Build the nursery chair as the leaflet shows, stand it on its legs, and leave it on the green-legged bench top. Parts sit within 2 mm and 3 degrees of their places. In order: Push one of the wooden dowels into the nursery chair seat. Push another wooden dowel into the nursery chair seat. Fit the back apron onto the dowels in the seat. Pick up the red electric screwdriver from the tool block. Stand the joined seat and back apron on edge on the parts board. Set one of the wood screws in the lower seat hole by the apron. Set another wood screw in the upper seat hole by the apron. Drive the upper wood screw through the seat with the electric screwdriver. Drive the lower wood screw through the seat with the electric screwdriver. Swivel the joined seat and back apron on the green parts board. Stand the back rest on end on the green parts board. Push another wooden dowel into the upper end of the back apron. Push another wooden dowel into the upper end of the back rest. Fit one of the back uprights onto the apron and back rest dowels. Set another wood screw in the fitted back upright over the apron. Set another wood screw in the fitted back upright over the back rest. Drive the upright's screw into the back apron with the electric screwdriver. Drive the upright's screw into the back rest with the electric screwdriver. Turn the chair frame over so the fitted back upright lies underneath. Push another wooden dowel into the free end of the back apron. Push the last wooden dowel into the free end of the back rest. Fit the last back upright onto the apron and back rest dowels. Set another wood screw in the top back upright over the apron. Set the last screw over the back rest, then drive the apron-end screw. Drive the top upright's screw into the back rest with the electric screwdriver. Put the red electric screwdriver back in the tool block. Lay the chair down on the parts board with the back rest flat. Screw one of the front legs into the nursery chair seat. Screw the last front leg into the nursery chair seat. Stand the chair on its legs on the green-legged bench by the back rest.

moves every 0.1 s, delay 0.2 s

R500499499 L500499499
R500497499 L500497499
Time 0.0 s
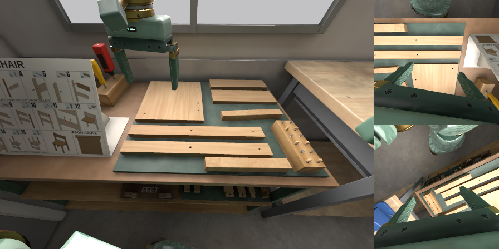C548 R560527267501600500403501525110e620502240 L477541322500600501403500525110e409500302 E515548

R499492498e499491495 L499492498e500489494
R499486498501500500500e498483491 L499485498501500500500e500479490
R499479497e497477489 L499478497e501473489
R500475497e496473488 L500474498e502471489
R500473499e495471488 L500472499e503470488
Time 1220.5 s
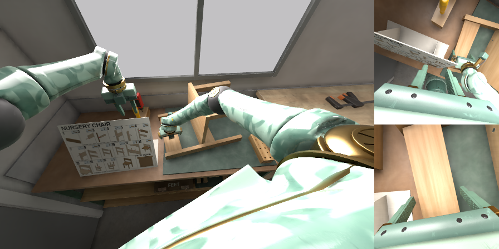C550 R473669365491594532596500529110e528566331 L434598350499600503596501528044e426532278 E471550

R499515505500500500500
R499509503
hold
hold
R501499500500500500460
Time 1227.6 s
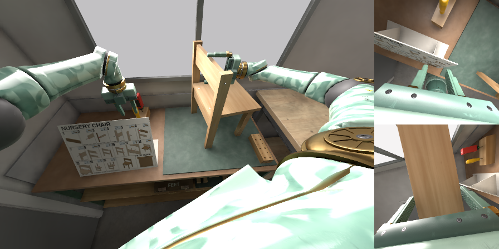C550 R519567383400502506502600500110e606550317 L434598350499600503596501528044e426532278 E471550

R510501498
R519499497
R525498497
R527496498
R529493498
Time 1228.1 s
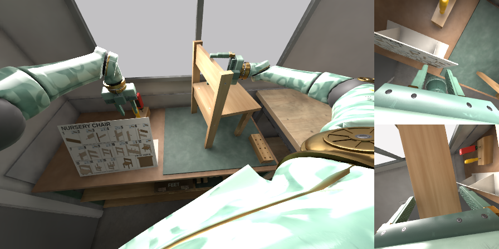C550 R523568382400503505503600500110e608549315 L434598350499600503596501528044e426532278 E471550

R533487497
R536483496
R538481496
R535482496
R529484497
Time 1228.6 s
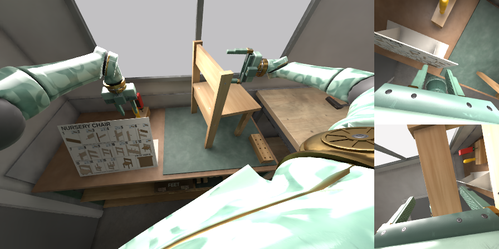C550 R539563382400503506503600499110e613544310 L434598350499600503596501528044e426532278 E471550

R517490498
hold
hold
hold
hold
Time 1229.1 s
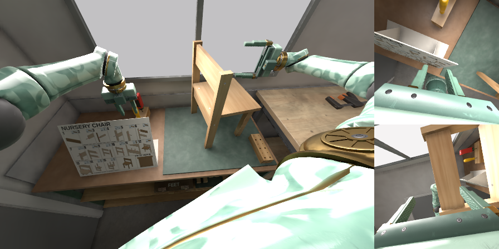C550 R551557381400503505503600499110e616540307 L434598350499600503596501528044e426532278 E471550

hold
hold
hold
hold
hold
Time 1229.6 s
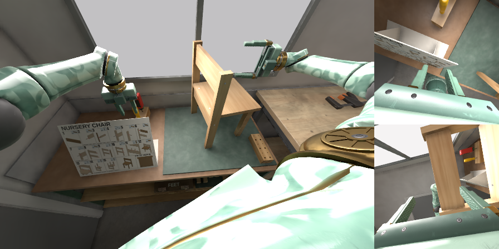C550 R551557381400503505503600499110e616540307 L434598350499600503596501528044e426532278 E471550

hold
hold
hold
hold
hold
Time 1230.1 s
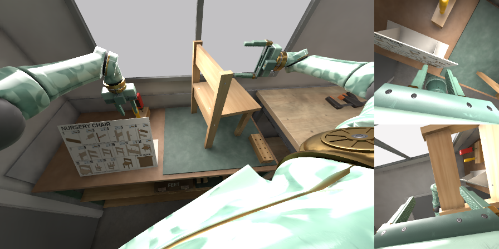C550 R551557381400503505503600499110e616540307 L434598350499600503596501528044e426532278 E471550

done
